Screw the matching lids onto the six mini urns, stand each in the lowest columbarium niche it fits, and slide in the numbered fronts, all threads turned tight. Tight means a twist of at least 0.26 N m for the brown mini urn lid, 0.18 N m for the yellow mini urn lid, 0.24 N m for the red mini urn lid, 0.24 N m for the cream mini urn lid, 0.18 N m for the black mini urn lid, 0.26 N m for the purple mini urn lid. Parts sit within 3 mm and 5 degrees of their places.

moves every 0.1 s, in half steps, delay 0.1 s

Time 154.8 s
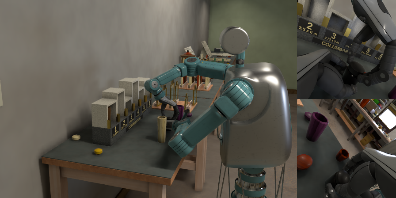C515 R535638677500600500600500509034t515521625i521570626m504570625e568567702 L534647677514537592599501485031t515478624i521431625m504431625e541628558

R500500500500510500500m500495500
R498500501500520500500m500498500
R500500500500532500500t501513498i500491499m500498499
R500502500498546501500t502522495i500485497m500495498e512502516
R500502500498560501500t502519496i499487497
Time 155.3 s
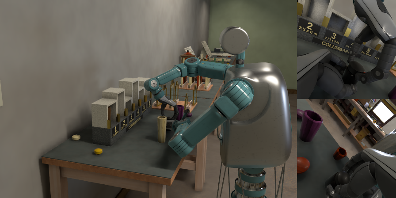C515 R535638677500600500600500491032t514521625i521568625m504567625e570568704 L534647677514537592599501485031t516477624i521431626m504431625e541628558

R500500500500578500500t503521495i499486496m500494498
R500500500500594500500t503522494i499485495m500493497e541504544
R500502500500600500500t504523494i499484495
R500500500500600500500t504526493i499482495m501492497e564498554
R500500500498586501500t505528491i498480493m501491496
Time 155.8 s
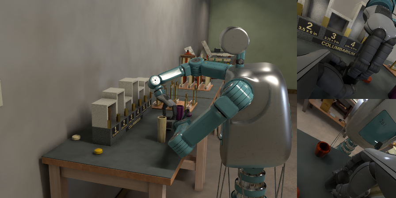C515 R535638677500600501564501423030t514522624i522567625m504567625e581569716 L534647677514537592599501485031t515477624i521431626m504431625e541628558

R500500500498568501500e550494535
R500500500498538501500
Rt504521495i500485496m500493498
R500500500500502500500t504520495i500486496m500494498
hold
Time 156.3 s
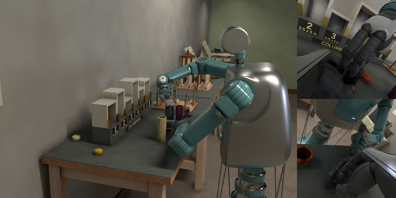C515 R535638677500600500528500404030t514522624i521568626m504567625e588568721 L534647677514537592599501485031t515477624i521431626m504431625e541628558

hold
R500500500500522500500
R500500500500546500500 Lm500509497
R501500502500568500500t504521495i499484495e555490529 Lt504472492
R501502502500584500500t504524493i499482494m500492497
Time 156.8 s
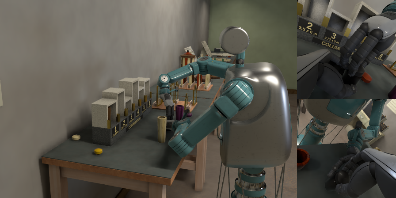C515 R534638677500600501506501400030t514522624i522568626m504567625e594567724 L534647677514537592599501485031t515477624i521431626m504431625e541628558

R501502502500592500500t505527492i499481493e561472524 L499500498
R501500502500590500500t505528492i498480493m501491497
R500500500498576501500
R500500500498560501500e517458499
R501502502500552500500
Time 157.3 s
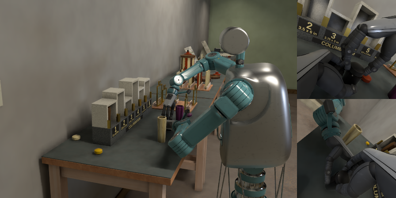C515 R534638677500600500437500422030t514522624i521567625m504567625e605559728 L534648677514537592599501485031t516478624i521431626m504432625e541628558

R503502500502548499500e496456488
R503502500500548500500e502486496
R502502499500548500500e512518509
R500502500500548500500e517544515 Le498500501
R501502502502556499500e514558515
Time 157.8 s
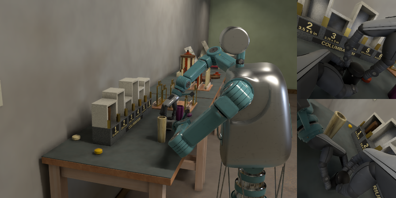C515 R535638677500600500412500452030t513522624i521567625m504567625e606555727 L534647677514537592599501485031t516478624i521432626m504432625e541628558

R501502502502572499500
R500502503500582500500
R500502503500574500500
R501500502500556500500
R500500500
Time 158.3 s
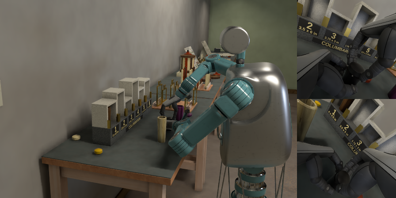C515 R534638677500600500401500516030t514522624i521567625m504567625e602566728 L534647677514537592599501485031t516479624i521432626m504432624e541627558

R502500499502510499500
R501500502502502499500
hold
Rt505524493i500483494m500492497 Lt503474493i499516495m500506498
R502500499t502510498i500493498m500497499 Lt501489498i500507498m500503499
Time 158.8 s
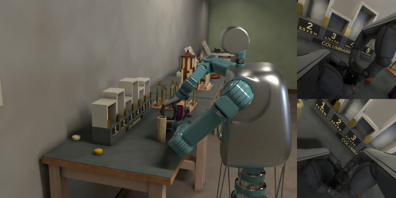C515 R534638677500600500403500523030t514522624i521567625m504567625e601566727 L534647677514537592599501485031t516479624i521432626m504432624e541627558

R503500498500498500500t499500500i499500500m500501500 Lt500501500i500499500m500499500
R506500498t500499500i499501500 Lt500501500i500499500
R506502498500496500500t500498500i500501500m500502500 Lt500501500i500498500m500498500
R504502499500486500500t500498500i500501500m500502500 L505500496t500501500i500497500m500497500
R503502500499474498500t500496500i500504500m500505500 L511500491t500503500i500495500m500495500
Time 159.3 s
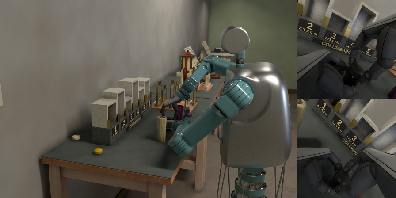C515 R535638677499600500402499520035t514520624i521570626m504569625e602566728 L534647677514537592599501485037t515482625i521430626m504431625e541628558

R503500500499464498500t501495500i500508500m500509500 L510500493i500494500m500495501
R500498500500456500500t501497500m500507500 L506500498t500501500m500496501
R500500500500442500500t501499500i500503500 Lt500499500
R500502500500430500500e521476504
R500500500500430500500 Lm500499500
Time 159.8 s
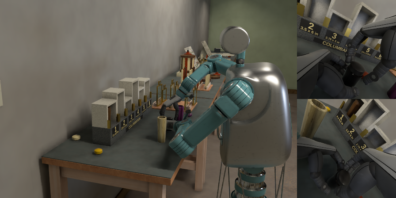C515 R536638677501600500402501479047t515516624i521578626m504578625e609564730 L535648676514537592599501485044t515484625i521424626m504425626e542628557

R498498501500436500500
R498498501501442502500t500501500e496496498
R498498501501446502500e497524502
R502500499500452500500
R502500499499470498500
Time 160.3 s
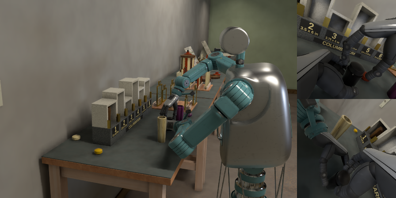C515 R535638677500600501427500432046t515516624i521577626m504578625e608564730 L535648676514537592599501485044t515483625i521424626m504424626e541629557

R500500497500488500500
hold
hold
hold
R500500503t500505500i500494500m500495500 L498500501t500494500i500506500m500506500
R498500504500502500500
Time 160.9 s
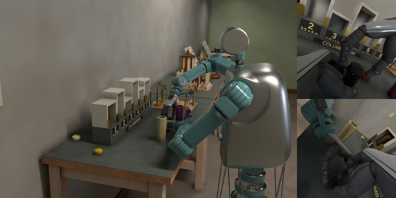C515 R536638677500600500434500425046t515517624i521577626m504578625e608565730 L535648676514537592599501485044t515483625i521424626m504424626e541629557

Rt500505500i500494500m500495500 L498500501i500506500m500506500
R500500500500502500500t500504500i500494500m500495500 Lt500500499i500501500m500506500
R500500500500502500500t500499500i500494500m500495500 Lt500498499i500502499m500501499
R500500500500504500500i500499500m500495500 Lt501485497i499510498m501504498
R500500500500506500500m500495500 Lt502472492i499517495m501507497
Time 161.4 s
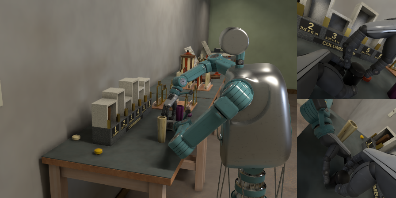C515 R535638677500600500432500426034t515520625i521569626m504569625e608564730 L535647676514537592599501485035t515480624i521429625m504430625e541629557

R500500500500508500500m500495500e507506502 Lt503464488i499523493m501511496
R500502500500520500500t500507499i500494499m500498499e510508503
R501502502500534500500t501520495i500485496m500495497 Lm500512496
R501502502500546500500t503532490i499479493m500491496e514506505
R501502502499558498500t504532490i499479493m500490496
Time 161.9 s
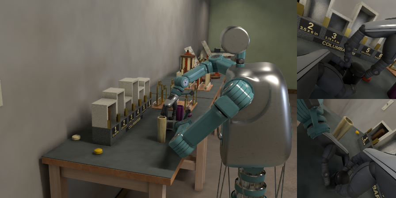C515 R535638677500600500420500441031t514522624i521568626m504567625e610566730 L535647676514537592599501485031t515477624i521430625m504430625e542628557

R500502500499572498500t504524494i499483495m501491497e505534504
R501502502502584499500t505526493i499481494m501489497e493546500
R500502503500594500500t506530491i499479493m501489496
R498502501500602500500t507533488i499477491m500488495
R500502500500606500500m500487495e414514470
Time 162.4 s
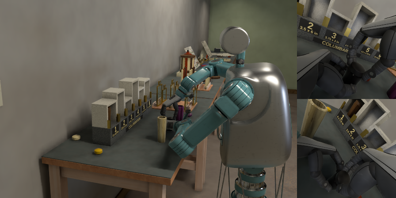C515 R535638678500600500400500508030t513522624i522567625m504567625e605574729 L535648676514537592599500485031t515477624i521430625m504431625e541628557

R500500500500608500500
R500500500500608500500i498478492m501488496e398504449
R502502499502608499500
R502502499502598499500e416490443
R502502499500580497500t510533489e434468450 Lt506467488m500513495
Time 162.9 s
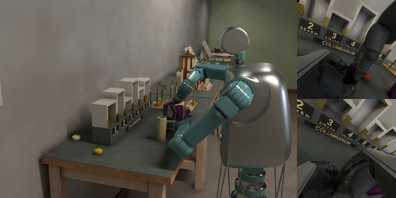C515 R535638677499600500449500586029t510523624i523567625m504567625e582575717 L535647676514537592599501485031t513476624i522430625m504430626e541628557

R502502499500552497500t513533488e459466466
R500500500500524500500
R501500502500508500500t515533488
hold
hold
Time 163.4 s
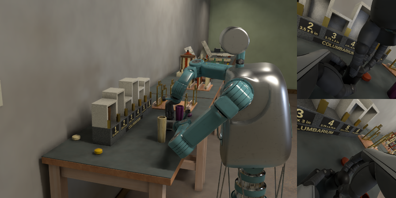C515 R536638678500600500478500598028t509523623i523567625m504566625e577571712 L535648676514537592599501484031t514476624i522430625m504430626e541628557

Rt515534488i497477491 Lt507467488i499523492
hold
R498502501
Rt515534488i499477492
hold
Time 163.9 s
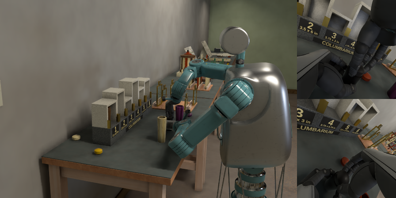C515 R535638678500600500478500597028t511523624i521567625m504565625e577571713 L535648676514537592599501484031t514476624i522430625m504430626e541628557

hold
R498502501t511525493i498484495m500493497 Lt507470490i498521493m500512495
R498502501500500500500t503507499i498495499m500498499 Lt506475492i498519494m500511496
Rt499499500i499500500m500501500 Lt506478494i499517495m500510496
R500500500t500499500i499501500m500502500 Lt505480495i499515496m500509497
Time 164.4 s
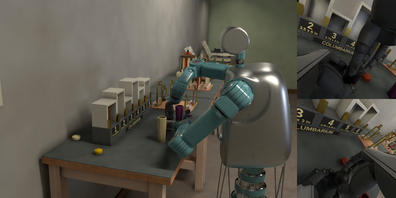C515 R535638678500600500477500597030t511522624i523567626m504565625e577571713 L535648676514537592599501484031t515476624i521429625m504430626e541628557

R500488500t501499500i500502500m500503501e498480497 Lt504481495i499514496m500508497
R500470500t501498500i500502500m500503500e499460496 Lt503482496i499513497m501506498
R498448501497500502500t501495500i500505499m500507500e511460504 Lt501482496i500512497m501505498
R499436506495496506500t502492500i499510499m500511500e525470516 Lt500483496
R501446514491486512500t503495500i499508500e545484536 Li500511497
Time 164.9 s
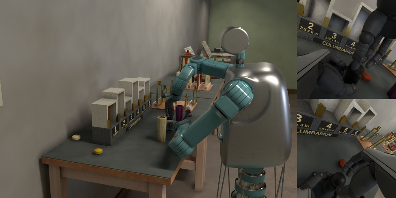C515 R535630678499600499477501597040t512517624i522572625m504571625e579564714 L535647676514537592599501485032t518478624i521430625m504432625e542628557

R501462522489480519500m500506500e561490544 L500498500
R499468526485476524500t502500500 L498488501
R499468526484474525500 L499472498t500484497m500504499
R499470526484474525500 L498450491i500511498e476482495
R498470527484474525500t500501500 L493424485e466470491
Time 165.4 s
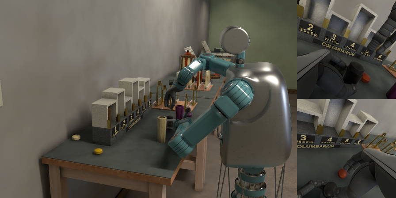C515 R535620683482597485458506590051t515514624i521579626m504579625e600563727 L535644676514537592599501485032t517478625i521430625m504431625e539626557

R498472527484474525500 L490410477t501484496e460462488
R498472527484474525500 L491404472e459458486
R498472527483474523500 L488406464e459456479
R498472527483474523500 L483412455e461456469
R498472524484474525500 L478428441e467460450
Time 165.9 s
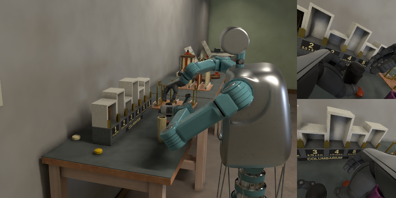C515 R533613689469589466438508578050t515514624i521579626m504579625e620567732 L533622669514537592599501485032t516478624i521430626m504431625e531618553

R500474523484474525500 L475444428e473466432
R497474522483474523500 L473458425e481470426
R499476521484476522500 L475468431e486472430
R498482517489484519500 L482474451t500484496e491476449
R499488511493490513500 L490480470e494482469
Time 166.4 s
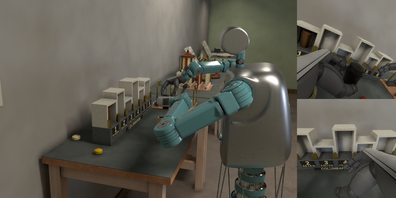C515 R532605695461574444419502559050t515514624i521579626m504579625e640571732 L526607650513537592599501485032t516478624i521430626m504431625e524608534

L493488488
L498496497
hold
hold
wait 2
R502500499
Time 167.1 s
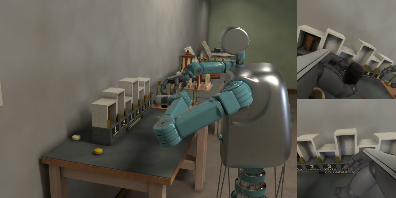C515 R532604695460571442418501557050t515514624i521579626m504579625e641572732 L525605648514537592599501485032t515477624i521430626m504431625e524606532

hold
hold
hold
B500498500
B499493500
B499486500
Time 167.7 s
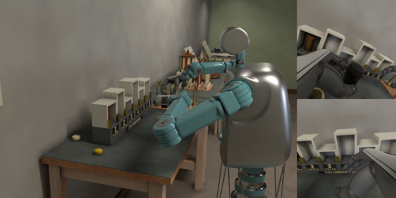C515 R533604696460571442418501557050t515514624i521579626m504579625e642572733 L526605648514537592599501485032t515477624i521430626m504431625e524606533

B498478500
B497470500
B497463500
B497457500
B496452500
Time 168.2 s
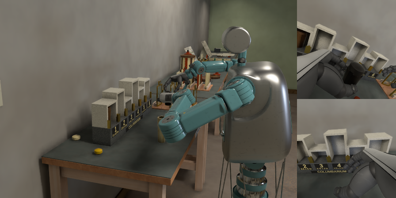C515 R540604712460571442418501557050t515514624i521579626m504579625e649572749 L533605665514537592599501485032t515477624i521430626m504431625e531606550

B495447500
B495442501
B495438501
B494435500
B494432500
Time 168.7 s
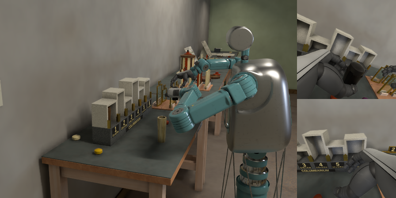C515 R552604742460571442418501557050t515514624i521579626m504579625e662572779 L546605695514537592599501485032t515477624i521430626m504431625e544606579

B494431500
B494430500
B494430500
B494431501
B494433501
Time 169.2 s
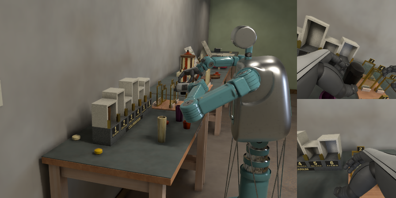C515 R568604778460571441417501557050t515514624i521579626m504579625e677572815 L561605730513537592599501485032t515477624i521430626m504431625e560606615

B494435500
B495438500
B495442500
B495447500
B496453500
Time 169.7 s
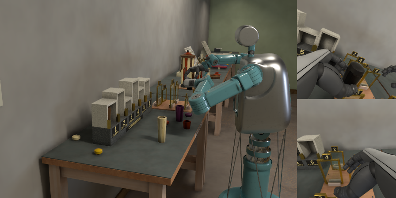C515 R581604809460571441417501556050t515514624i521579626m504579625e690572846 L574605761513537592599501485032t515477624i521430626m504431625e573606646

B497459500
B497465500
B497471500
B498478500
B499486500
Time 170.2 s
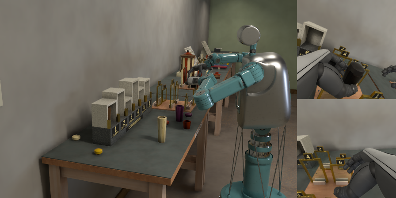C515 R589604826460571441417501556050t515514624i521579626m504579625e697572863 L582605778513537592599501485032t515477624i521430626m504431625e580606663

B500494500
hold
hold
hold
hold
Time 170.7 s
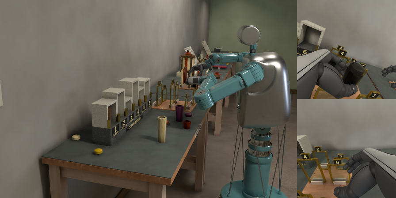C515 R589604827460571441417501556050t515514624i521579626m504579625e698572864 L582605779513537592599501485032t515477624i521430626m504431625e581606664

hold
hold
L492502493500496500500
L482504486500488500500
L465508474500478500500t500485496
L453510465500472500500
